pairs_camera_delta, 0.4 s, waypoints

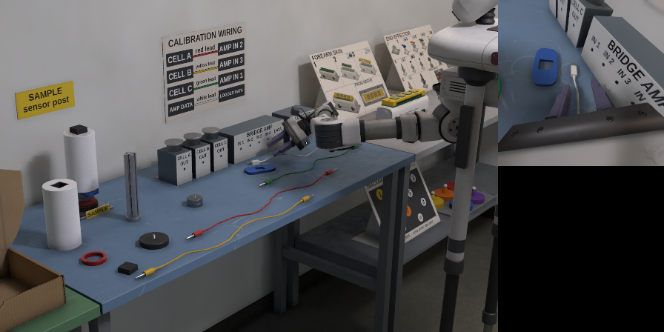R 83 -60 2690, -83 55 5, -41 -68 61, 37. Base. Camera 1759, 0 -94 -34

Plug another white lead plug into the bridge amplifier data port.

position x=-19 y=+3 z=-9 rotation rx=-15.6 ry=+7.6 rz=-2.8 | base forward=+0 left=+0 turn_left=+0.0
